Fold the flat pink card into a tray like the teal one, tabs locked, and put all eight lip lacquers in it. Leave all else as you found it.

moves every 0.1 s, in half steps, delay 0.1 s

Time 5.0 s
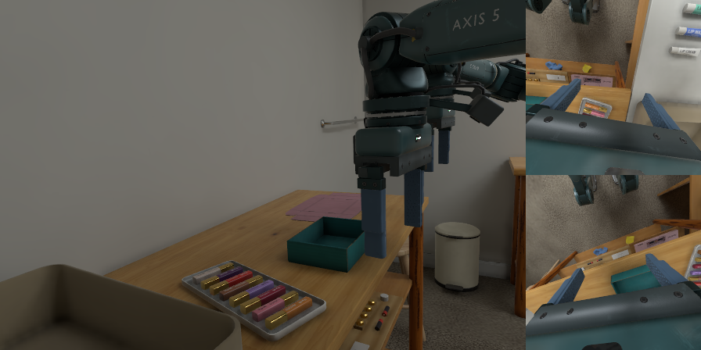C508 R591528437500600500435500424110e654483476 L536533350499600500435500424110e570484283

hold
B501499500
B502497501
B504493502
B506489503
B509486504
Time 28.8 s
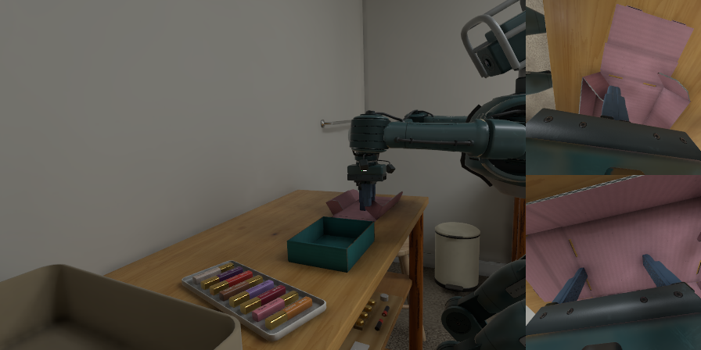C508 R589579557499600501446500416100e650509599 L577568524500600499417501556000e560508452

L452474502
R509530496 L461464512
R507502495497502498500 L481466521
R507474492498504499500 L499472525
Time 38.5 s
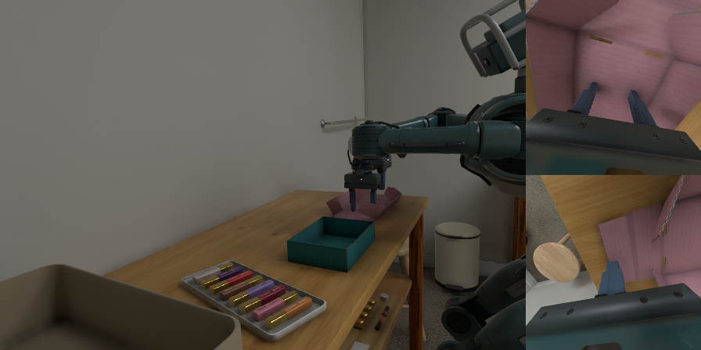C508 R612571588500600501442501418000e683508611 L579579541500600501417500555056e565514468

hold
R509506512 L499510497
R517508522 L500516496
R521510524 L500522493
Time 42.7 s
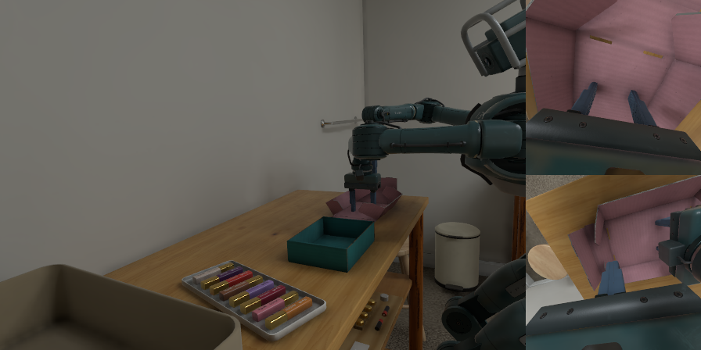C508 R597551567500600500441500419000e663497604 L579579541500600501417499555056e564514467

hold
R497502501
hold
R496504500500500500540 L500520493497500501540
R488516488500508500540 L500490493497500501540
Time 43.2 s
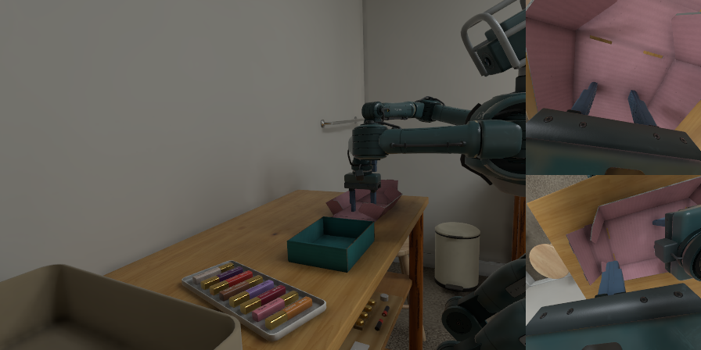C508 R597550567500600500441500419000e663497604 L579579541500600501417499555057e564514467

R480528474500518500540 L495456488496500500540
R475540467500524500540 L480426474500500500531
R476550465500528500540 L469422454
R477560468500530500540 L459436439e480464435
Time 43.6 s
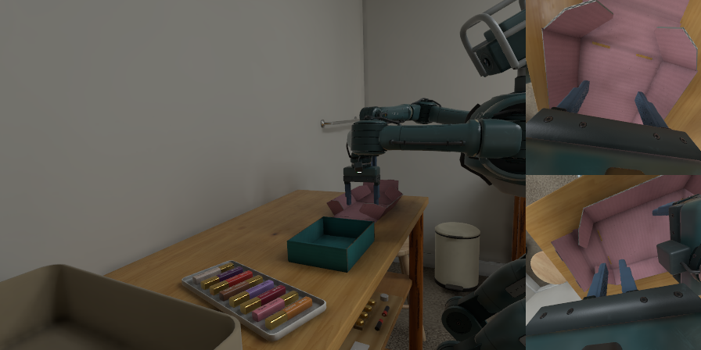C508 R592558560500600500429500430034e656500601 L575566535500600500417500555096e562508461

R478562473500530500538 L454450432e482466427
R485562482500530500500e473518487 L449472424
R491562488500530500500 L445490419
R495560493499528502500 L445506419
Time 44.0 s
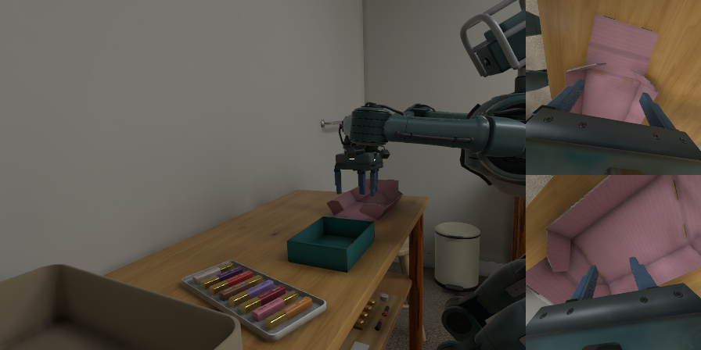C508 R589570556500600500416500446066e650504598 L566559521500600500417500555100e559504443

R499556497499524502500 L448518423
R500542500500514500500 L453538431
R502528501 L460554442
R503524499 L471552458
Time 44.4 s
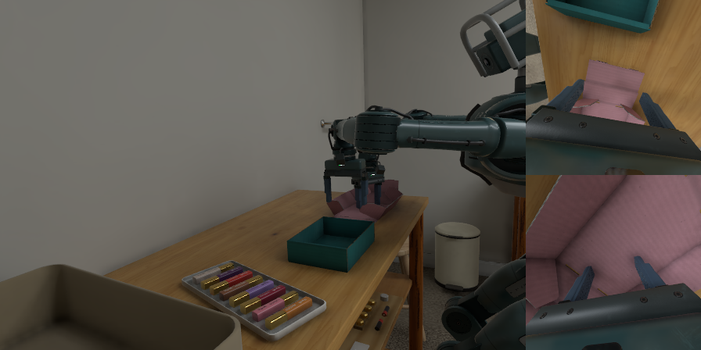C508 R589579555500600500409500458073e649508598 L555565504500600500417500555100e558508428

R504532500 L479538472
L489522487
hold
R504534500
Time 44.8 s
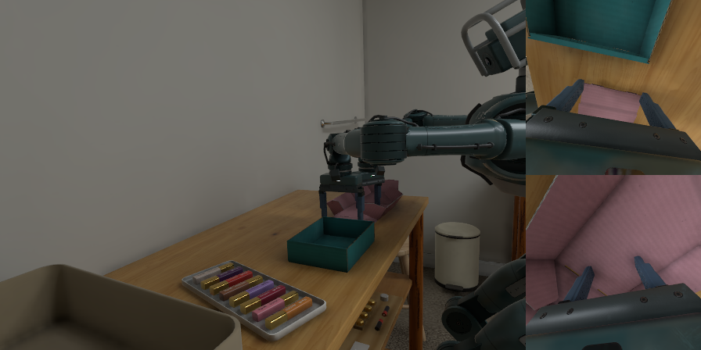C508 R589579555500600501409500458073e649508598 L552571499500600500417500556100e558511425

hold
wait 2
L496500502
L495500504e500494504
Le500494504
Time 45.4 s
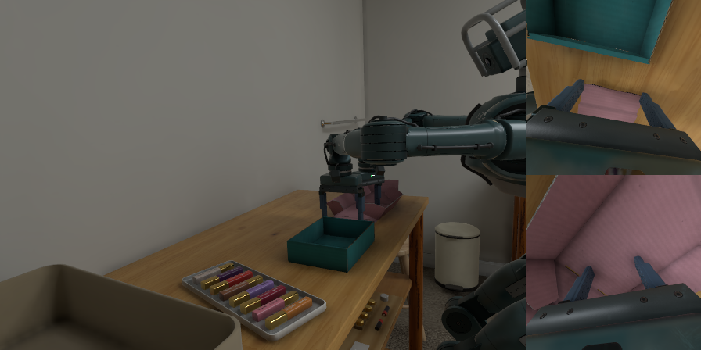C508 R589579555500600501409500458073e649508598 L552571499500600500417500555100e558511425

hold
hold
L495520501
L489536503500502500500
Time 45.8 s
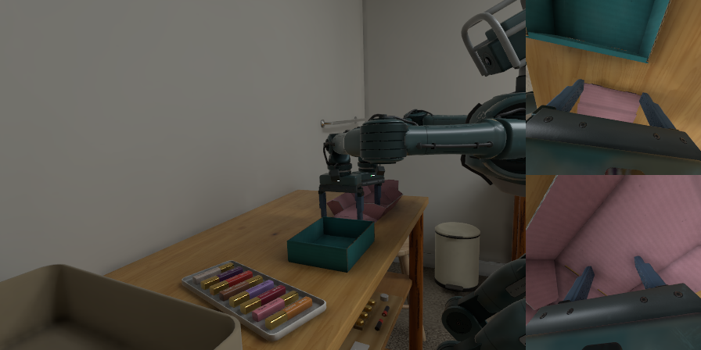C508 R589579555500600501409500458073e648508598 L552571499500600500417500555100e558511425

L491538504
L494532503500502500500
L498524503
L500514504
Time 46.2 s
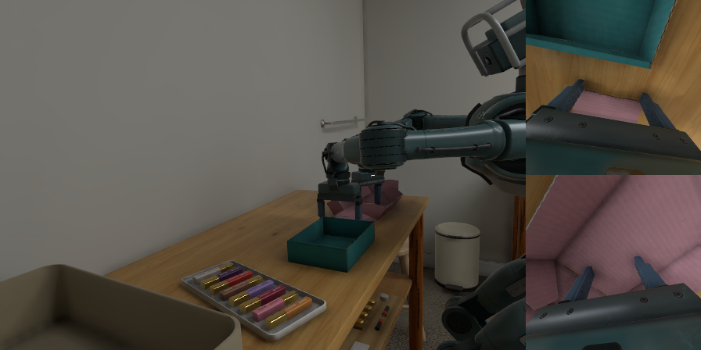C508 R589579555500600501409500458073e648508598 L550579499500600500418500557100e558514426

L506506510
L510506515
L508502514
L508496514
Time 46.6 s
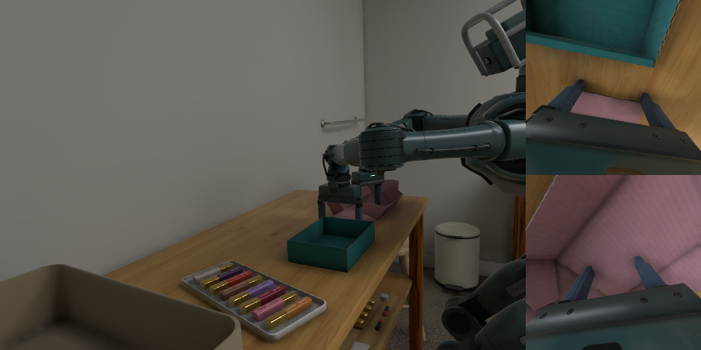C508 R589579555500600501409500458073e649508598 L551579500499600499418500557100e558514427

L508486514
L508476514
L511468520e500478507
L515466525e500476516
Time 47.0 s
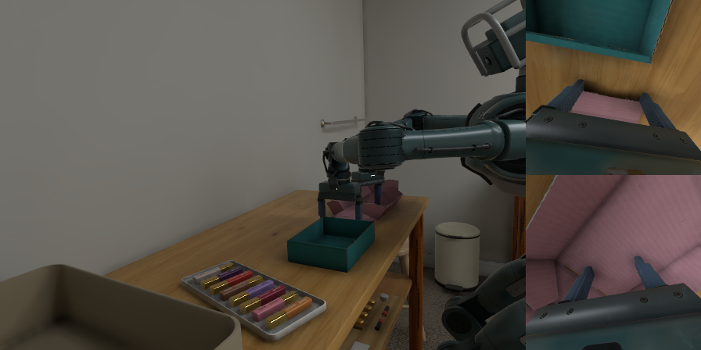C508 R589579555500600501409500458073e649509598 L551575501499600498418500557100e558511428

L520474530e500486516
L520486533502498497500e499498522
L520498533e499502522
L518498529
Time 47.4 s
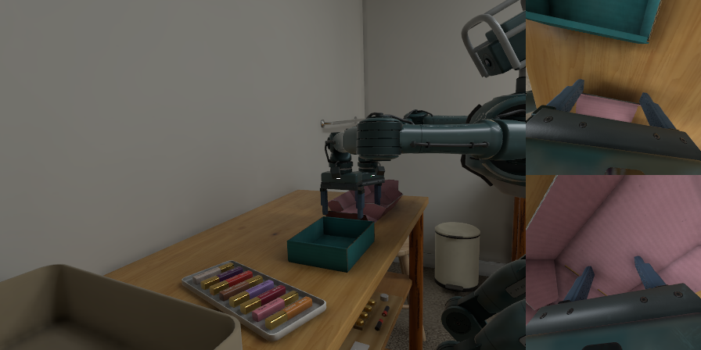C508 R589579555500600501409500458073e649508598 L555570506500600499418501557100e558510433

L517486526
L518470529
L519462534
L523464539
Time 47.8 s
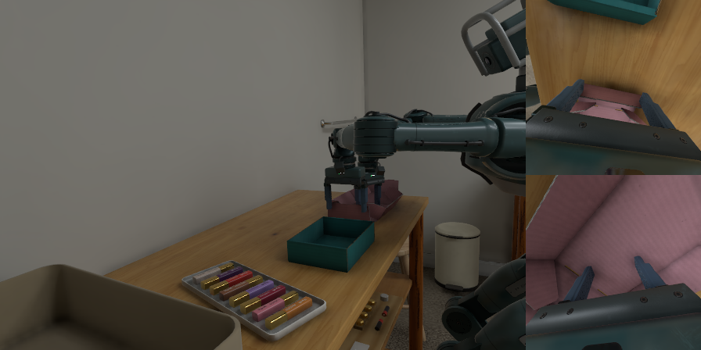C508 R589579555500600501409500458073e648508598 L559565512500600499418501557100e558507439

L528470544
L531478550
L535492555e511486553
L535498555
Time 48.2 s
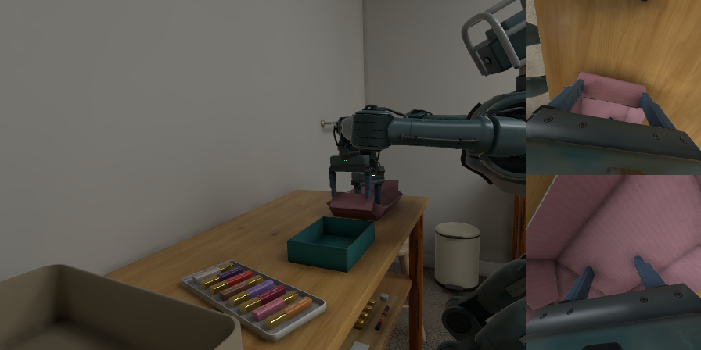C508 R589579555500600501409500458073e648508598 L566559522500600500417500556100e559504449

L517482531
L498460503
L495454497
L497462501501500498500
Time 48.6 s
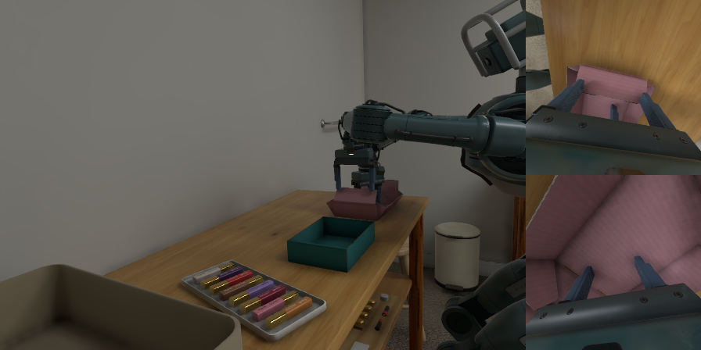C508 R589579555500600501409500458073e649508598 L569553526500600500417500556100e561501452

L493488496511500493500
L486514485523500484500
L483530481528500479500
L484532484528500479500
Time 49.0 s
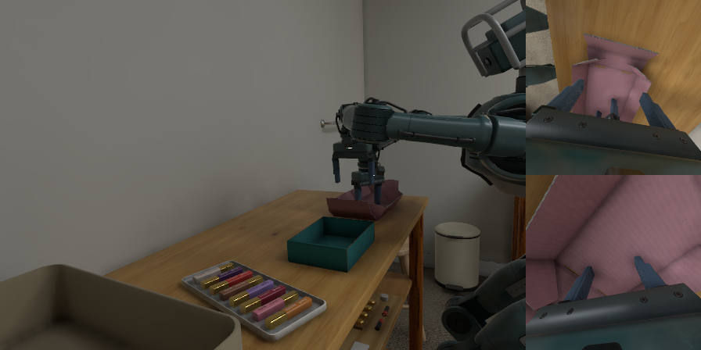C508 R589579555500600501409500458073e649508598 L567552524510599514418500557100e558505442

L487534486527500481500
L488536488527500481500e498544436
L490534489526500480500e502536445
L491530492521500484500e504532454
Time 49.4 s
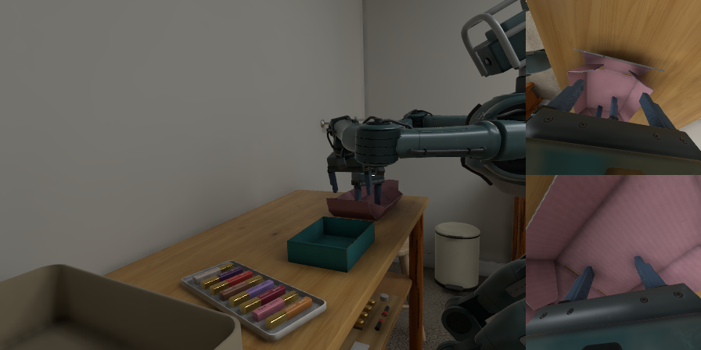C508 R589579555500600501409500458073e649508598 L565559521523591534418500557100e558515428

L493520496512500491500e503526474
Le501512494
hold
hold
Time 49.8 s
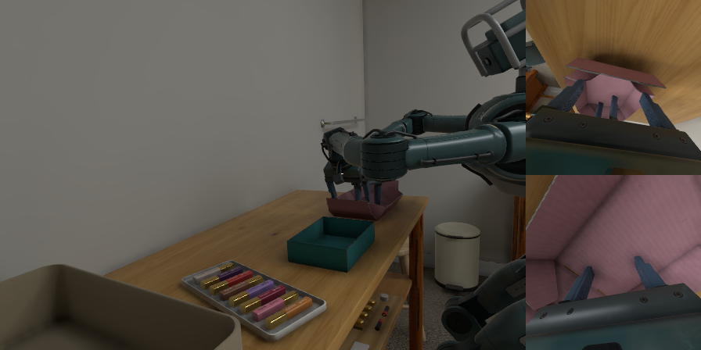C508 R589579555500600501409500458073e649508598 L564562520527588539418500557100e558518425

L497510501
L497516501
L498518503
L500514507
